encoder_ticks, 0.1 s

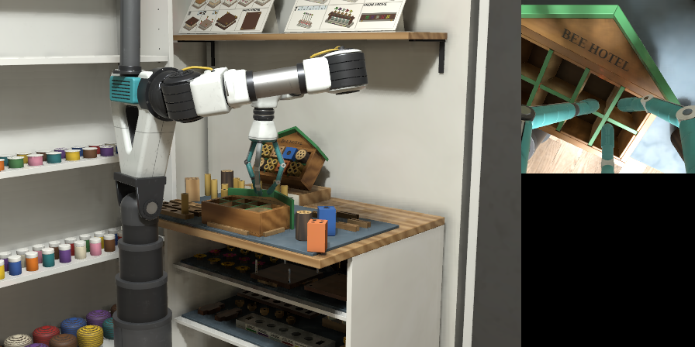R joints 107 47 -106 129 -85 79 -18, 334 -114 956, -2 2 -100, 13 -99 -2, 26, tips 0 -19 199, 17 10 200, -17 9 200. Torso joints 356. Base. Camera -900 -1743 1370, 59 79 -18, 80 -60 0
3262,2588,842,3515,1086,2952,1844,26,0,-19,199,17,10,200,-17,9,200,356,0,0,2048

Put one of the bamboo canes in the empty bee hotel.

3256,2483,862,3494,1133,2919,2010,32,0,-23,199,19,11,200,-20,11,200,356,0,0,2048
